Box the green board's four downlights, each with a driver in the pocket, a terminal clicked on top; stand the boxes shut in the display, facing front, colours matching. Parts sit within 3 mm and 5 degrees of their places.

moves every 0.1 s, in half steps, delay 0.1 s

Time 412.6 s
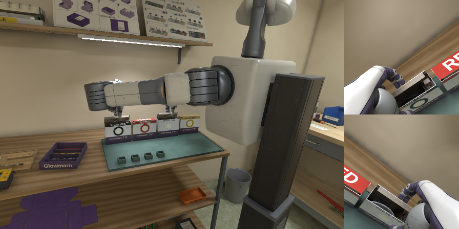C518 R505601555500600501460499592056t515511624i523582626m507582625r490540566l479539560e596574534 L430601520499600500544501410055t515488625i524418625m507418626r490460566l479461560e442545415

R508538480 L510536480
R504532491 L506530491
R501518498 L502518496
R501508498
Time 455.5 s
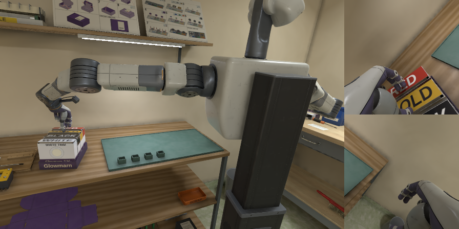C518 R616588556496600509458491590055t515511624i523582625m506582626r490540566l479539560e697556484 L373606484500600501515501401042t516482625i524425626m506425625r490460566l479461559e432529412

L500518500t500498500m500501500
L500510500t500492499i500505499m500504499r500500499l500499499
Lt500486497i499507498m500507498r500500497l500499498
Lt500498500i500499500m500500501r500500501l500500501
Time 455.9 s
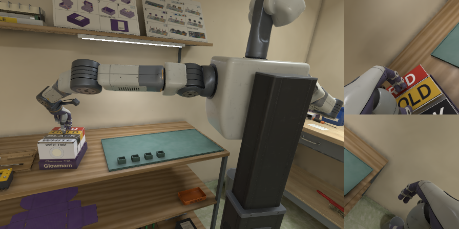C518 R617588556496600509458491590055t515511624i523582625m506582626r490540566l479539560e697556484 L373608484500600501515501401033t515478624i524430625m506429625r490460565l479461558e432530413

Li500496501m500497501
Lt499505501r500500502
hold
Li501495501
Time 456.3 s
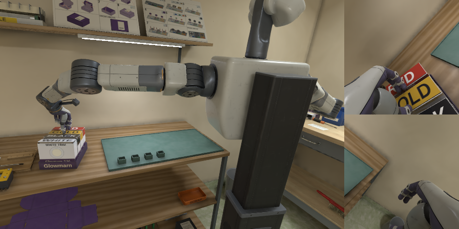C518 R617588556496600509458491590055t515511624i523582625m506582626r490540566l479539560e697556484 L372608484500600501515501401033t515479624i523431625m506429625r490460566l479461560e432530413

Lm500498501
Li501494501
Lm500498501
Li501494501m500498501
Lt499499500i501494501
Lt500499500i501493501
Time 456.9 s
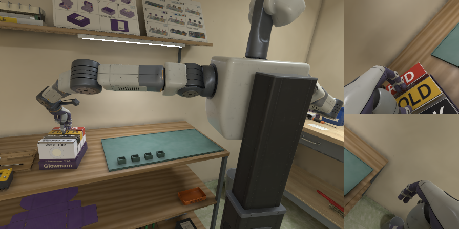C518 R617588556496600509458491590055t515511624i523582625m506582626r490540566l479539560e697556484 L372608484500600502515502401035t515479624i524430625m506428625r490460566l479461560e432529413

hold
hold
hold
Li501493501
hold
hold
hold
Li501493501
hold
Li501492501
hold
hold
hold
hold
Lm500501500
hold
Li501492501
hold
hold
hold
Li501492501
hold
hold
hold
hold
hold
Li501493501
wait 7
L502486501
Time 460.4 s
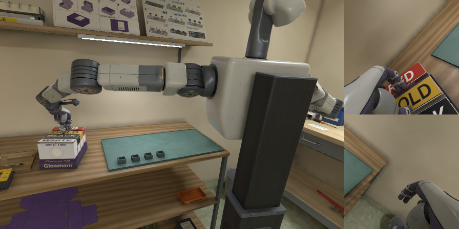C518 R617588556496600509458491590055t515511624i523582625m506582626r490540566l479539560e697556484 L372608484500600502515502401036t515479625i524428625m506428625r490460566l479461560e432529413

L504464491
L508458454
L514470413i500504500
L518486391i499507499e523458423
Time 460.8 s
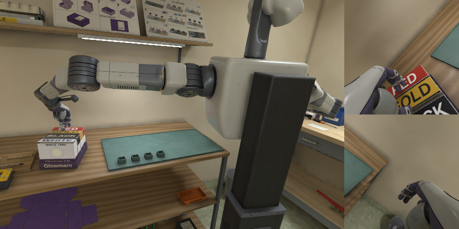C518 R616588557496600508458491590055t515511624i523582625m506582626r490540566l479539560e697556484 L373603479500600501515501401039t515479625i525421626m506428625r490460566l479461560e433526409

L517496399e521476431
L512514427e518496449
L505530457e511510472
L502534484e500518494
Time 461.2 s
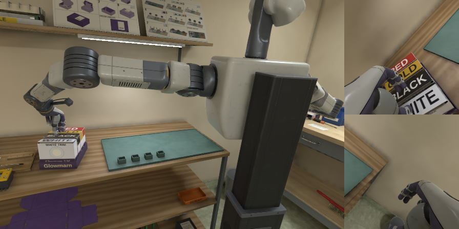C518 R616588556496600509458491590055t515511624i523582625m506582626r490540566l479539560e697556484 L376603461500600501515501401036t515479624i524428625m506428625r490460566l479461560e437520395

L500528496e499514502
L500524500e498512506
L501518498e498510504
L500510500e499506502
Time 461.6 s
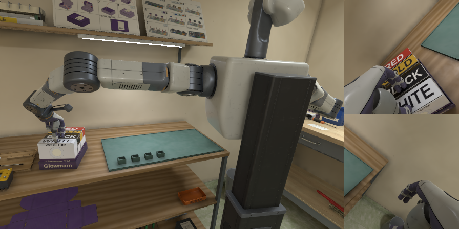C518 R616588556496600508458491590055t515511624i523582625m506582626r490540566l479539560e697556484 L376608460500600501515501401036t515479624i524428625m506428625r490460566l479461560e437523395

hold
hold
hold
hold
hold
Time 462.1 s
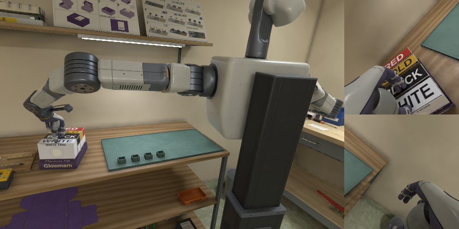C518 R617588556496600509458491590055t515511624i523582625m506582626r490540566l479539560e697556484 L376608460500600501515501401035t515478624i524428625m506428625r490460566l479461560e437524395

hold
Lt501500500
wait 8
Lt501499501
Lm500499500
hold
hold
Lt501500500
Lm500501500
hold
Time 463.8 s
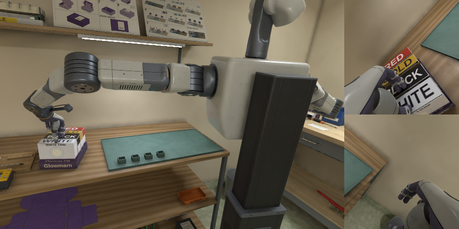C518 R617588556496600509458491590055t515511624i523582625m506582626r490540566l479539560e697556484 L376608460500600500515500401035t515478625i524428625m506427625r490460566l479461560e437524395

hold
hold
hold
hold
hold
Lt501501500
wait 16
Lt501500501
hold
hold
hold
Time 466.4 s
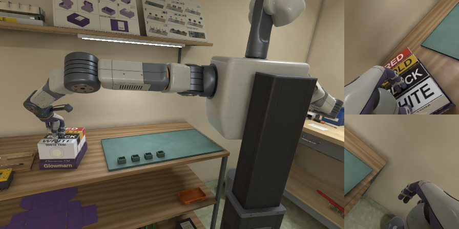C518 R617588556496600509458491590055t515511624i523582625m506582626r490540566l479539560e697556484 L376608460500600501515501401035t515478625i524428625m506429625r490460566l479461560e437524395

hold
hold
L500488500
L500464496t501501500
L491438479
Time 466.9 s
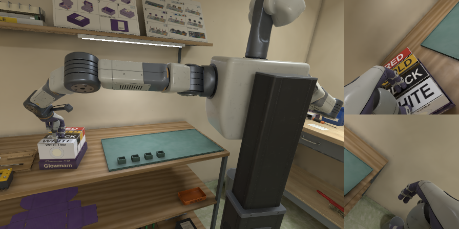C518 R617588556496600509458491590055t515511624i523582625m506582626r490540566l479539560e697556484 L376608460500600500515500401035t515478625i524428625m506429625r490460566l479461560e437524395

L486428460t499500499
L484432444
L481446440
L481460445
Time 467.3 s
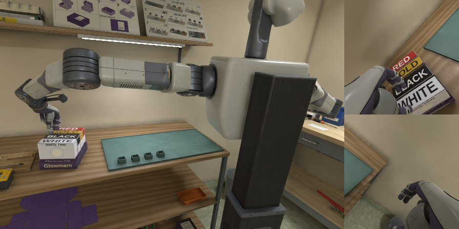C518 R616588556496600509458491590055t515511624i523582625m506582626r490540566l479539560e697556484 L374595453500600501515501401035t515478624i524428625m506429625r490460566l479461560e440520389

L483470456
L491482475
hold
hold
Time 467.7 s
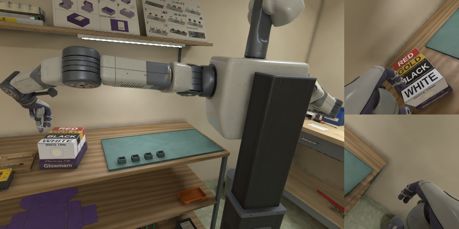C518 R616588556496600509458491590055t515511624i523582625m506582626r490540566l479539560e697556484 L371589445500600501515501401035t515478624i524428625m506429625r490460566l479461560e442519385

hold
hold
hold
L501506529
L502514559
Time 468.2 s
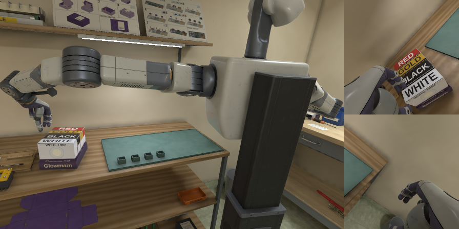C518 R616588556496600509458491590055t515511624i523582625m506582626r490540566l479539560e697556484 L371588445500600501515501401035t515478624i524428625m506429625r490460566l479461560e441519386

L502522596
L502526613
L502528624
L502528624
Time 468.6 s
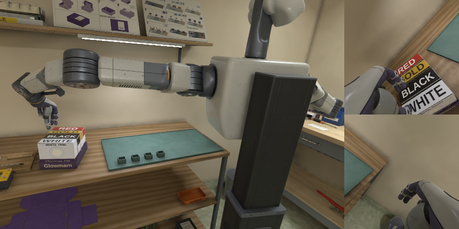C518 R616588556496600509458491590055t515511624i523582625m506582626r490540566l479539560e697556484 L372592460500600501515501401035t515478624i524428625m506429625r490460566l479461560e438521394

L503532609
L503538588
L502546555502498501500
L501550524
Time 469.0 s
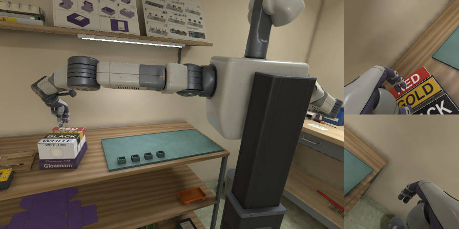C518 R616588556496600508458491590055t515511624i523582625m506582626r490540566l479539560e697556484 L372598481501600501515501401035t515478624i524428625m506429625r490460566l479461560e433527408

L499544502
L501532498
L499524497
L500518500
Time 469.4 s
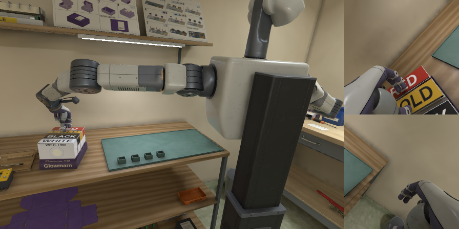C518 R616588556496600509458491590055t515511624i523582625m506582626r490540566l479539560e697556484 L372607484500600501516501401035t515478624i524428625m506429625r490460566l479461560e432529413

hold
L502510501
hold
Lt501500501
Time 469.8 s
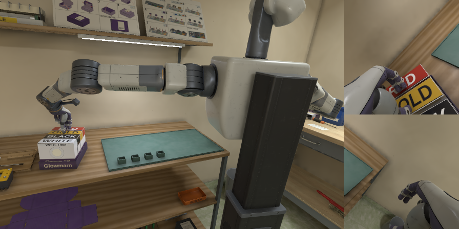C518 R617588556496600509458491590055t515511624i523582625m506582626r490540566l479539560e697556484 L372608484500600501516501401035t514478624i524428625m506429625r490460566l479461560e432530414

hold
hold
hold
L499510502
hold
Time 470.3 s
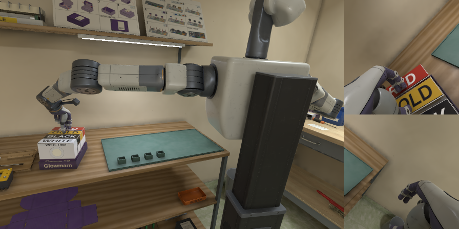C518 R617588556496600509458491590055t515511624i523582625m506582626r490540566l479539560e697556484 L372608484500600501516501401035t515478624i524428625m506429625r490460566l479461560e432530414

hold
hold
hold
Lt501501500
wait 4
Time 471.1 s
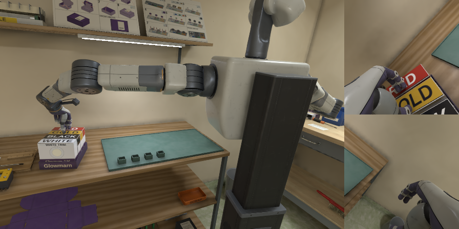C518 R617588556496600509458491590055t515511624i523582625m506582626r490540566l479539560e697556484 L372608484500600501516501401035t515478625i524428625m506429625r490460566l479461560e432530414

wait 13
Lt500500501
hold
hold
hold
hold
hold
Lt501501500
hold
hold
Lt501501500
hold
hold
hold
hold
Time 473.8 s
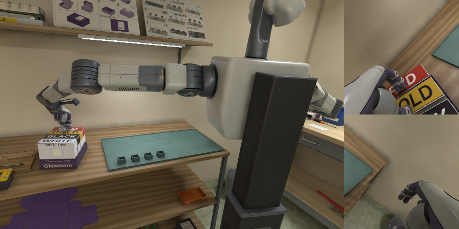C518 R617588556496600509458491590055t515511624i523582625m506582626r490540566l479539560e697556484 L372608484500600501516501401035t515478624i524428625m506429625r490460566l479461560e432530414

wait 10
Lt500500499
hold
hold
Lt500500501
Lm500499500
hold
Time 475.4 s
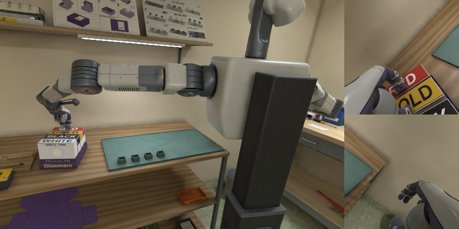C518 R617588556496600509458491590055t515511624i523582625m506582626r490540566l479539560e697556484 L372608484500600501516501401035t515479624i524428625m506429625r490460566l479461560e432530414

hold
hold
hold
hold
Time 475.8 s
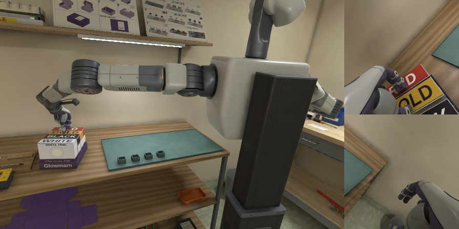C518 R617588556496600509458491590055t515511624i523582625m506582626r490540566l479539560e697556484 L372608484500600501516501401035t515478624i524428625m506428625r490460566l479461560e432530414

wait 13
Lt500500501
hold
hold
hold
hold
Lt501501500
hold
hold
hold
hold
hold
hold
hold
Lt500501500
hold
hold
hold
hold
hold
hold
L500480496
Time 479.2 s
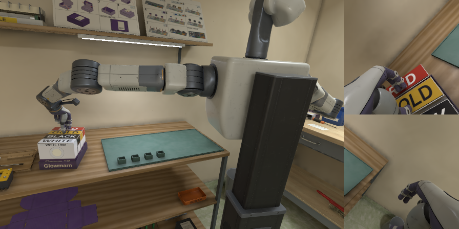C518 R617588556496600509458491590055t515511624i523582625m506582626r490540566l479539560e697556484 L372608484500600501516501401035t515478624i524428625m506428625r490460566l479461560e432530414

L500452483
L500438442
L503448396t500499500
L503462365
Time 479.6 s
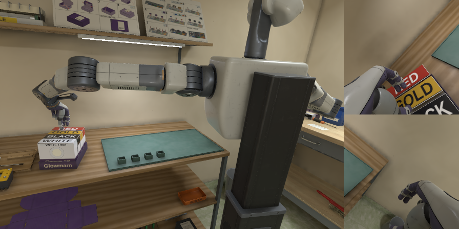C518 R616588556496600508458491590055t515511624i523582625m506582626r490540566l479539560e697556484 L372600478500600501516501401036t515479625i524428625m506428625r490460566l479461560e433527408

L503472361
L500478366e534480421
L499482374e535500426
L501486397e531510439
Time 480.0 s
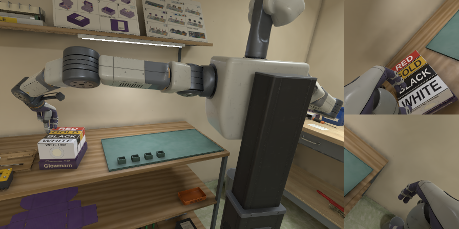C518 R616588556496600509458491590055t515511624i523582625m506582626r490540566l479539560e697556484 L372594451500600502516502401035t515478625i524428625m506428625r490460566l479461560e439520391

L500488420e524514456
L500492452e515512474
hold
L500502500
